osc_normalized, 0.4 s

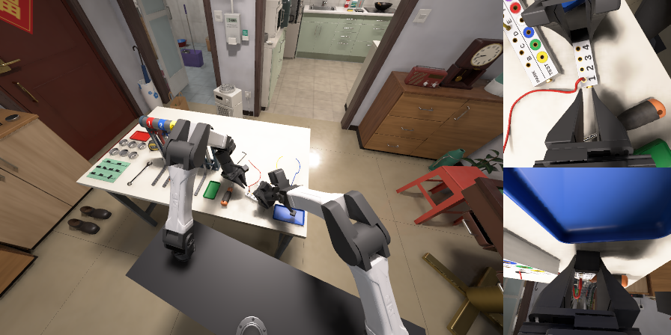R 386 134 15, 10 66 -74, -99 16 0, 30. L 405 234 66, -12 -46 -88, -97 24 0, 13. Camera 23 30 740, 57 25 -78, 40 -92 0

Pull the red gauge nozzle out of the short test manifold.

[0.000, 0.000, 0.000, 0.000, 0.000, 0.000, 0.47, 0.010, -0.092, -0.135, 0.008, -0.004, -0.001, 0.65]
